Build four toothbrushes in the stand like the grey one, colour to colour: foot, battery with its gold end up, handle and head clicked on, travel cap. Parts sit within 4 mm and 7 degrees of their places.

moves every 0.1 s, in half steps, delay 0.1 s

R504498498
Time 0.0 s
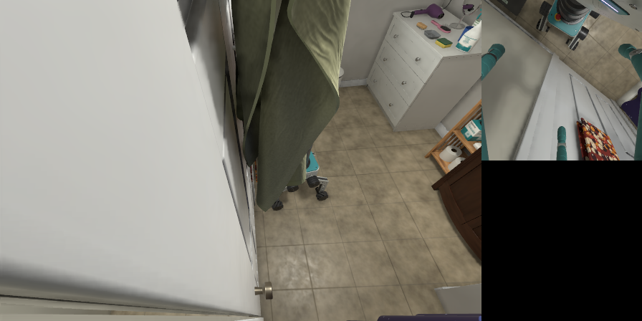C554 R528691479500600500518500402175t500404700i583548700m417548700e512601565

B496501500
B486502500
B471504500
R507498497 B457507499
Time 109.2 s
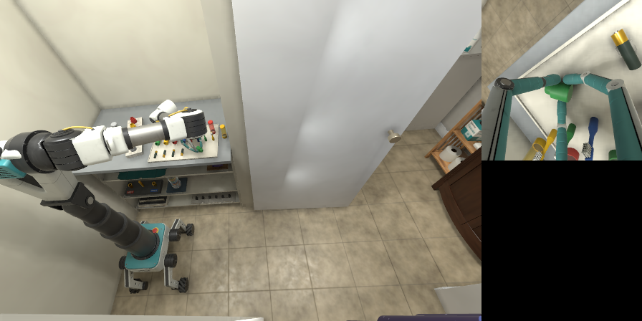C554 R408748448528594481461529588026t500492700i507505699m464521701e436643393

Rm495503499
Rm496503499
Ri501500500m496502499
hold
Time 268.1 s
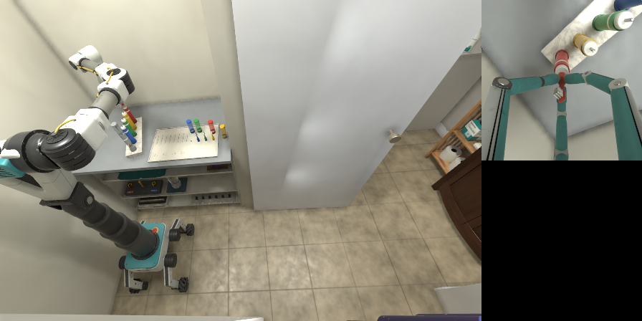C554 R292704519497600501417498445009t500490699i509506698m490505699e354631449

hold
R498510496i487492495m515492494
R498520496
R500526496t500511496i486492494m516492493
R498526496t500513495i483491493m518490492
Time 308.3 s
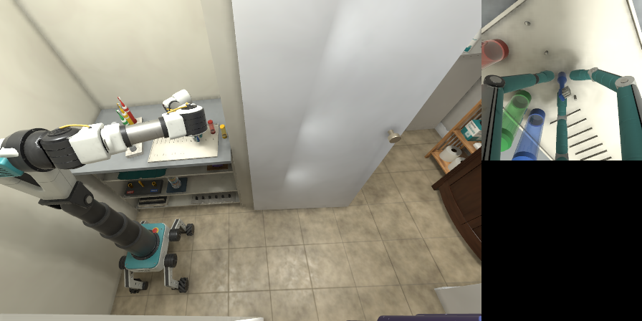C554 R408746471500600500414500449022t500483700i516509700m486509700e438637391

Rt500506500i495497500m505497500
Rt500506500i495497500m505497500
Rt500506500i495497500m505497500
Rt500501500i495497500m501499500
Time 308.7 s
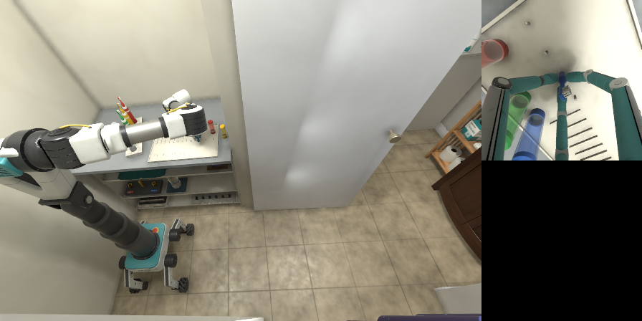C554 R408746471500600500414500449011t500489700i512507700m490506700e438637391

Rt500507497i492495496m508495496
Rt500513495i484491493m516490493
Rt500516494i482490491m519489491
Rt500514495
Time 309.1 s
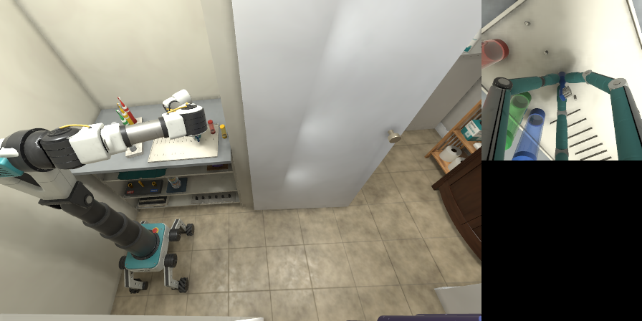C554 R408746471500600500414500449009t500490699i510506700m491505700e438637391

Ri482489492
Rt500514495m519489492
Rt500515494m519489491
Ri481489491m520489491
hold
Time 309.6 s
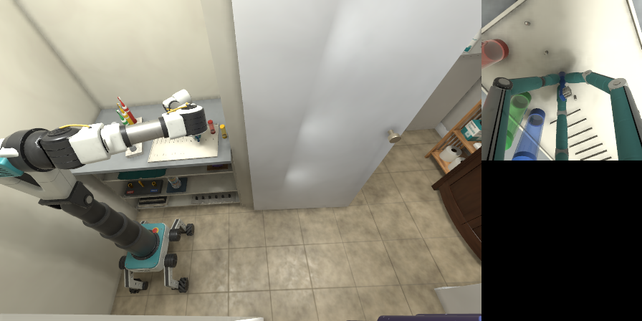C554 R408746471500600500414500449008t500491699i510506699m492505699e438637391

R497492497t500515494i480488490m521488490
R495470498i479488490m521487490
R490440498500496500500
R475410498500482500500
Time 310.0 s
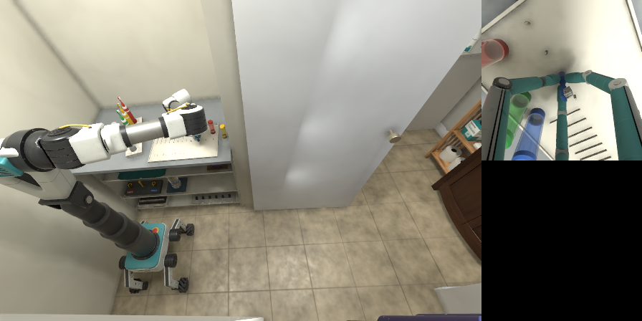C554 R407744471500600500414500449008t500491699i510506699m492505699e438636390

R455390498500468500500
R432382499500454500500
R414386499499444498500
R400394501499438498500
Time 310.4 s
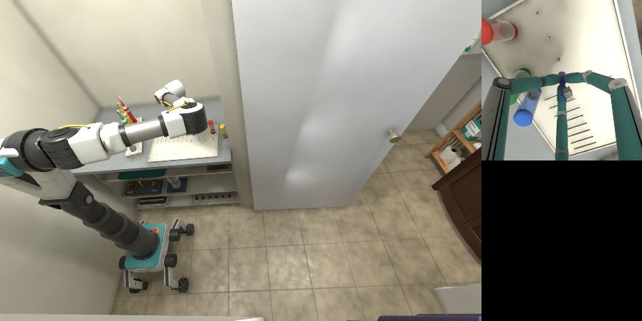C554 R400727471499600501424500434008t500491699i510506699m492505699e439632390

R391402500499432498500e481478546
R384410499498430501500
R377418500498426501500
R373426499498424501500
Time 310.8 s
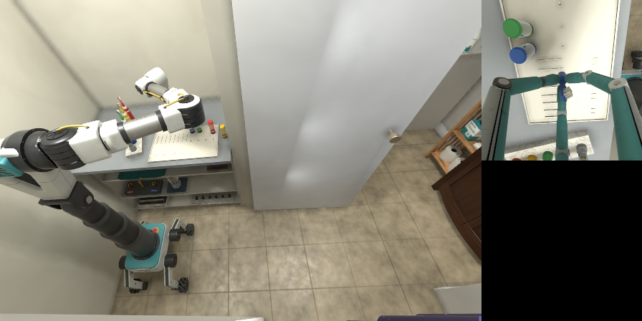C554 R385713471500600501450501413008t500491699i510506699m492505699e436630396

R371432500498422501500
R367438500500422500500
R364442499500424500500e444482577
R362450500500424500500e435478581
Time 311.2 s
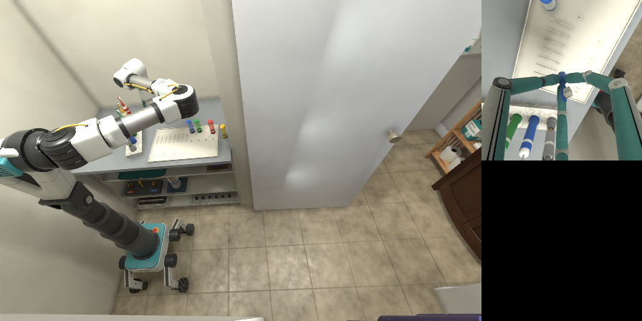C554 R361700472500600500498500400008t500491699i510506699m492505699e427627411

R360454501498426501500e427480583
R359462499498430501500
R358466500498434501500m522488490
R358474500500438500500
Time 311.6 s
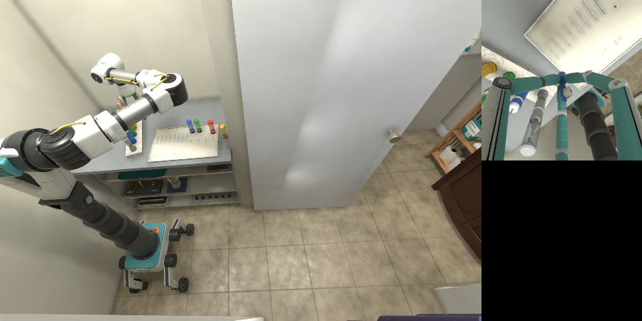C554 R338693472500600499538499408008t500491699i510506699m492505699e414624426

R356482500500444500500
R358498500500456500500e398500565
R367512500501470502500e401504557
R396528498501484502500
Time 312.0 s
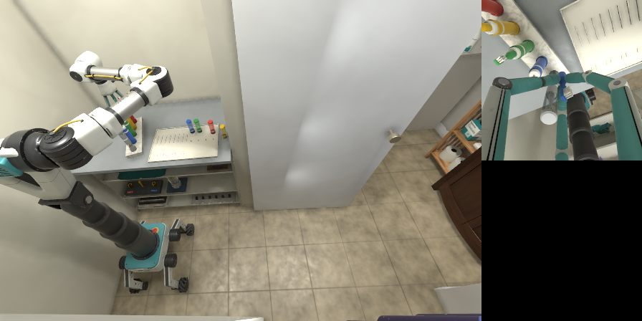C554 R318691472501600499563499422008t500491699i510506699m492506699e400624435

R433538497
R468526497
R488514499
hold
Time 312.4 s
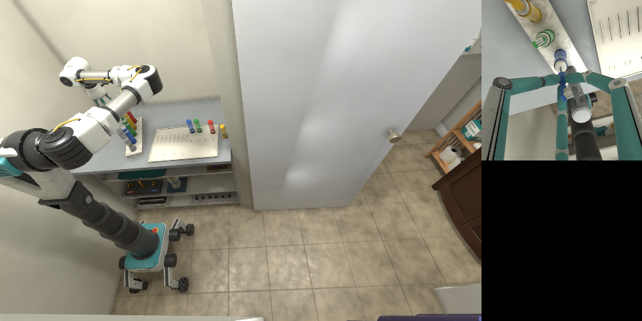C554 R304696473500600499568499427008t500491699i510506699m492506699e390626441

hold
hold
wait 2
R497510497498498496500
R495520498496498495500
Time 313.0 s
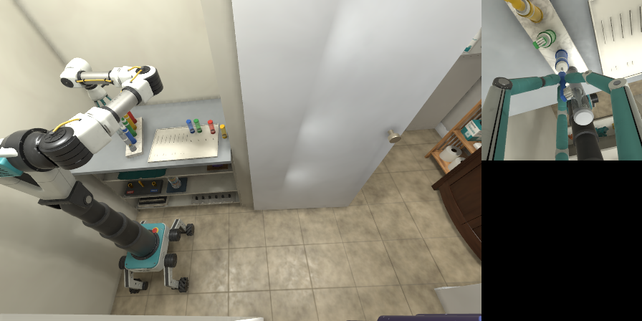C554 R304697473500600499568500427008t500491699i510506699m492506699e390626441

R496528500496498495500
R496528500
R499526498
R498522496
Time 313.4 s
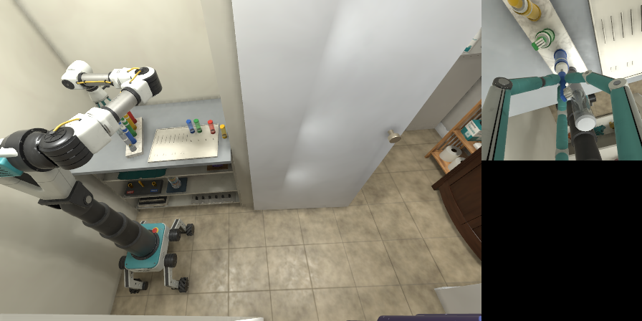C554 R304701473502600497569496427008t500491699i510506699m492506699e388629442

R498514496
Rt500514495m522488489
hold
hold
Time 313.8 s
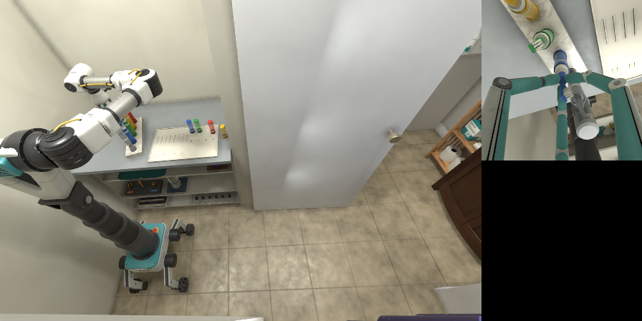C554 R304704473502600497569497427008t500491699i510506699m492506699e388630441

R497500499
hold
R497506499
R498516496
R498524496
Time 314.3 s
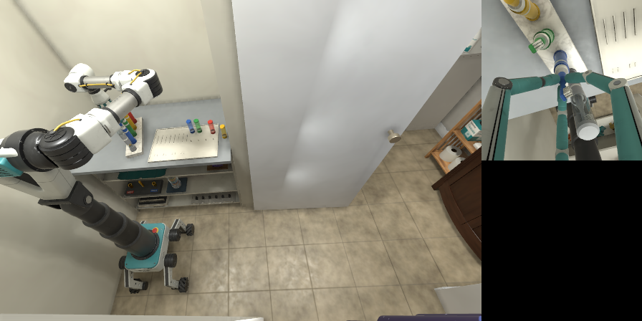C554 R304704473502600497569497427008t500491699i510506699m492506699e388630441

R500526496
R501526497
R500530496
R500528496
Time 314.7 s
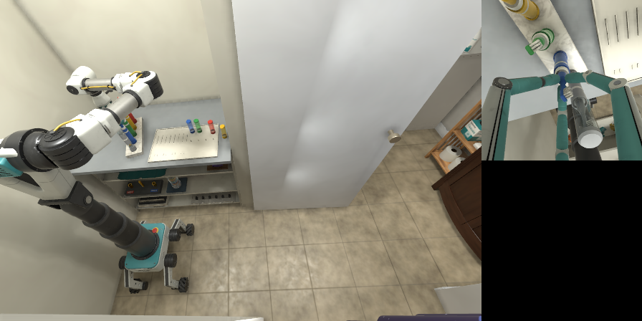C554 R304707473502600498569497427008t500491699i510506699m492506699e388632441

R500528496t500516494i479488491m520487491
R501520497
R501508497
R501496497
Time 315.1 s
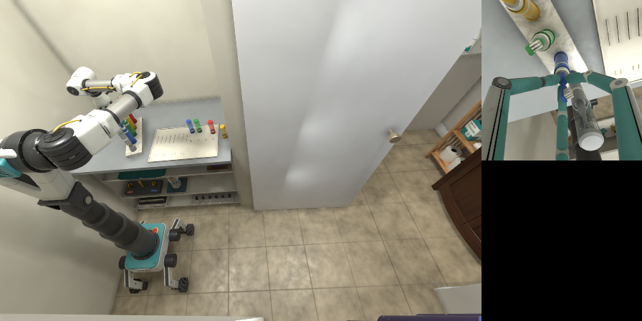C554 R304708473502600498569498427008t500491698i510507698m492506698e388632441

R499486498
R498482496
hold
R497486497
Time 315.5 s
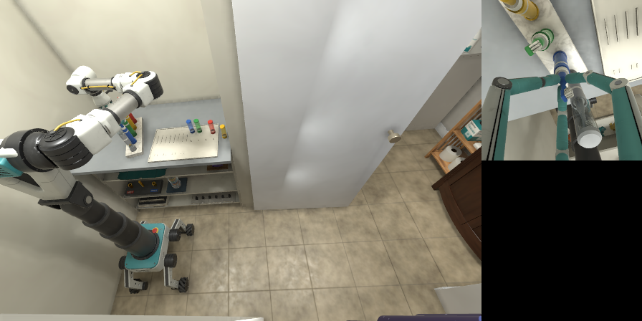C554 R304706473502600497569497427008t500491698i510507699m492506699e388631441

hold
hold
hold
R498504496
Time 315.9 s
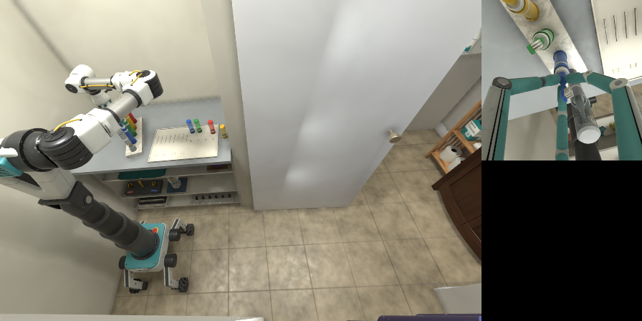C554 R304705473502600497569497427008t500491698i510507699m492506699e388631441

R498512496
R498514496
hold
hold
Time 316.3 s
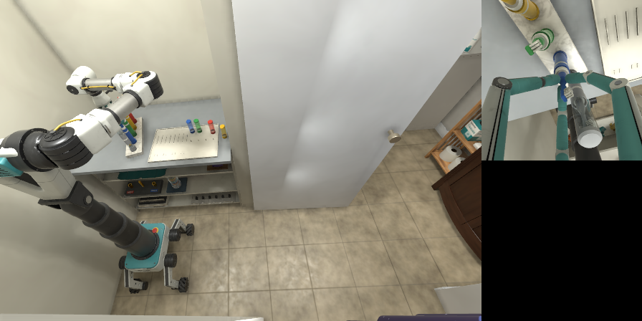C554 R304707473502600497569497427008t500491698i510507699m492506699e388632441

hold
Rt500508497i489494496m511493496
Rt500500501i500500501m500500501
Rt500499500i501500500m499500500
Rt500499500i501501500m499501500
Rt500498499i501501499m499501499
Rt500497500i502501500m498501500
Rt500492500i506503500m493503500
